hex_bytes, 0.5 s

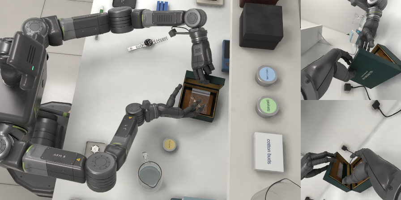R 164 1254 551, 63 2 78, 77 11 -63, 90, tips 15 2 126, 21 96 127, 4 119 122, -15 117 116, -28 100 104. L 227 1202 604, 46 81 -37, 26 27 93, 25, tips 15 -30 123, 24 -70 125, 6 -71 125, -10 -43 56, -22 -42 51. Camera 2124, 1 92 39, 100 -1 0

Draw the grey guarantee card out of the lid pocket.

8008008008008008000638008008008008008007FE8457EF7F68847B3800800800800800800800800800E5E800800800800800800800800800800800800800800800
